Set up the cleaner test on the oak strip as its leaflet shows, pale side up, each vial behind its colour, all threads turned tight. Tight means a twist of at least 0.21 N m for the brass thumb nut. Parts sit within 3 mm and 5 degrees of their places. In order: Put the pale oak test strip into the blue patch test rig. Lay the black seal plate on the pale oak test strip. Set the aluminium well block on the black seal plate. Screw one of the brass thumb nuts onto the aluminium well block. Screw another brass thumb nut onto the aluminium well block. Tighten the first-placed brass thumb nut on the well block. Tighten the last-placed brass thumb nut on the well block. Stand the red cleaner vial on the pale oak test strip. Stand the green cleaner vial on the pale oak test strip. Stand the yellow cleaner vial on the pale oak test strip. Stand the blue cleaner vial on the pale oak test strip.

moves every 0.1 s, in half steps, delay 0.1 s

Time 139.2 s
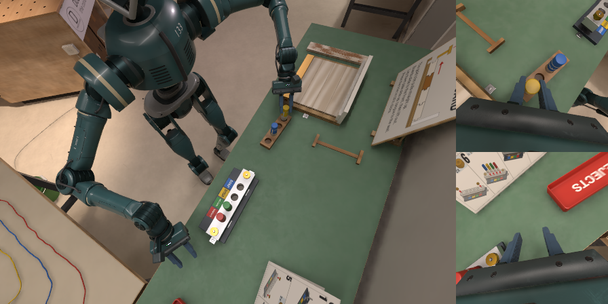C564 R444682245536577447418500443043e354642302 L536682386502578438400500497026e523625493

L497436494
L490436485
L479440476
L463446460500502500500
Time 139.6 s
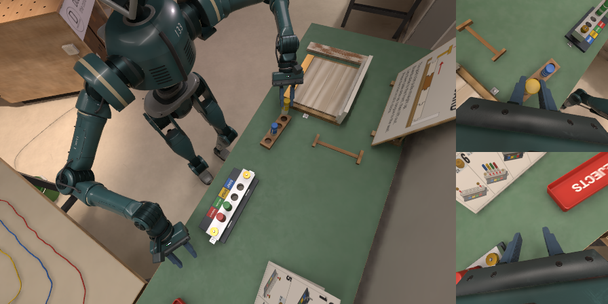C564 R444682245536577447418500443043e354642302 L533669383502578438400500498026e524623492

L450456446500504500500
L439470433499506502500
L431482427499506502500
L428492420500506500500e528530403
